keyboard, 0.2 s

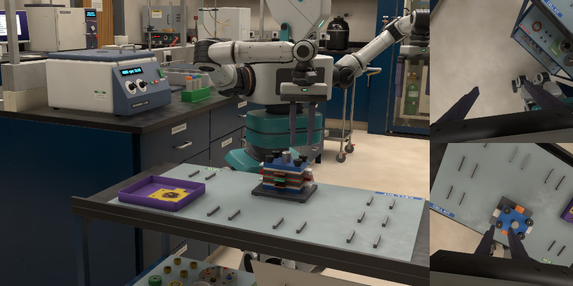R 254 354 1464, 0 100 0, -99 0 10, 36. L 715 265 1842, 0 100 0, -92 0 -40, 128. Base. Camera 521, 0 24 97, 100 -1 0

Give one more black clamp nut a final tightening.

R> a7 r6 w3 q25
